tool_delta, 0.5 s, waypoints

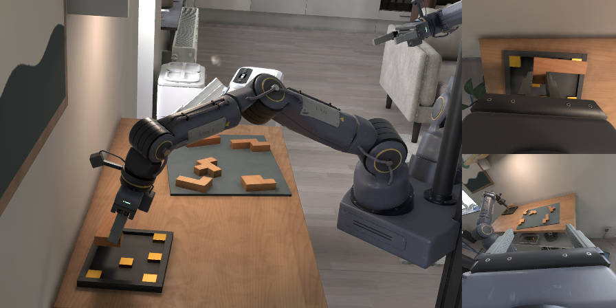R 520 465 2116, -87 28 -40, -33 28 90, 110. L -187 710 1250, -31 95 3, 7 -1 100, 25. Base. Camera 1597, 3 38 92, 100 -7 0

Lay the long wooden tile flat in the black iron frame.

R500500500500500500500 L496492521502501495489 B500500500
